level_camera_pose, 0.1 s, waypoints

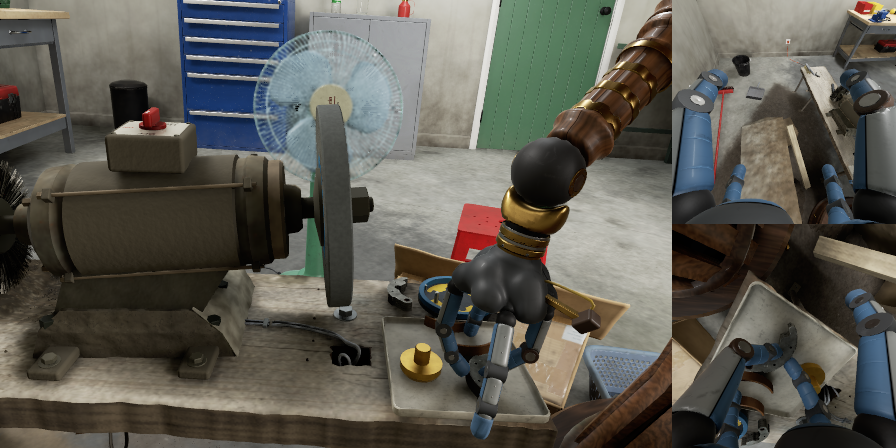R 213 433 551, -16 99 -5, -97 -15 20, 10, tips 0 -16 177, 116 0 177, 0 14 176, -116 -4 177. L 84 -266 -43, -84 50 21, -21 -66 72, 195, tips 0 110 179, 110 0 179, 0 -110 179, -110 0 179. Base. Camera 460, 2 38 92, 100 -6 0
R553608388484599495403485520010t500500500i500500500m500500500r500500500 L521434239416550521479434572195t500500500i500500500m500500500r500500500 B500500500

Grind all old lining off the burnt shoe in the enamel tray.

R554609388482598492403485521000t500507496m500492495r499504500 L521433239
